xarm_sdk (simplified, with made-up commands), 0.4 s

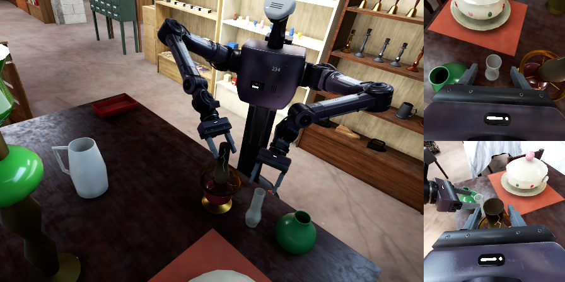R 607 -45 1047, 58 65 -50, 75 -67 0, 60. L 618 109 959, 69 -15 -71, -20 -98 0, 75. Base. Camera 1300 98 1596, -78 -22 -58, -33 94 9
right.set_servo_cartesian([607.0, -45.0, 1047.2, 179.6, -59.9, 48.6])
right.set_gripper_position(466)
left.set_servo_cartesian([618.1, 108.7, 959.3, 179.8, -45.1, -11.6])
left.set_gripper_position(582)
base.move(0.0, 0.0, 0.0)

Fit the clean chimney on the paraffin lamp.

right.set_servo_cartesian([607.5, -44.8, 1047.0, 179.5, -59.9, 48.8])
right.set_gripper_position(255)
left.set_servo_cartesian([643.9, 100.3, 923.3, 179.8, -45.2, -11.7])
left.set_gripper_position(445)
base.move(0.0, -0.1, 0.0)
